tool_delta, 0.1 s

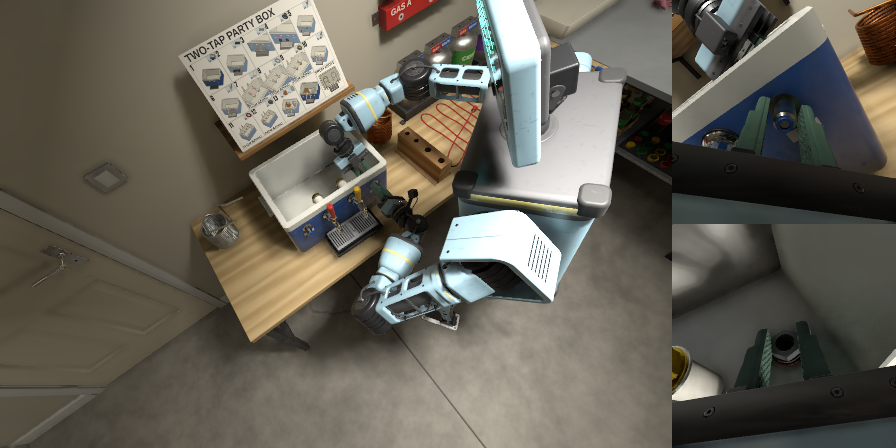R -38 920 678, 47 85 -25, 80 -29 52, 26. L -3 918 623, -55 1 84, 56 74 36, 29. Base. Camera 1079, -14 87 46, 99 16 0

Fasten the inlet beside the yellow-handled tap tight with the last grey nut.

R500500500500500500474 L499501500500500444500 B500500500
